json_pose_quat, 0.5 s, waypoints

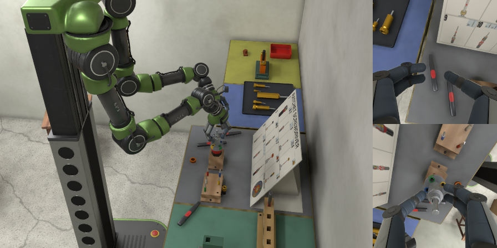R 474 86 1003, -1 -1 -100, -93 -38 1, 34, tips 0 -26 145, 12 25 147, -12 25 147. L 522 280 983, 58 0 -82, 0 -100 0, 32, tips 0 25 130, 12 -24 131, -12 -24 131. Base. Camera 424 -1361 2223, -4 78 -62, 100 4 -2
{"right": {"position": [0.474, 0.086, 1.003], "rotation": [0.005, 0.830, -0.558, -0.002], "gripper": 0.034, "thumb": [0.000, -0.026, 0.145], "index": [0.012, 0.025, 0.147], "middle": [-0.012, 0.025, 0.147]}, "left": {"position": [0.522, 0.280, 0.983], "rotation": [0.001, -0.953, -0.002, -0.302], "gripper": 0.032, "thumb": [0.000, 0.025, 0.130], "index": [0.012, -0.024, 0.131], "middle": [-0.012, -0.024, 0.131]}, "base": [0.000, 0.000, 0.000]}

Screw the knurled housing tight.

{"right": {"position": [0.475, 0.087, 1.003], "rotation": [0.000, 0.850, -0.526, 0.000], "gripper": 0.031, "thumb": [0.000, -0.024, 0.145], "index": [0.012, 0.023, 0.147], "middle": [-0.012, 0.022, 0.147]}}
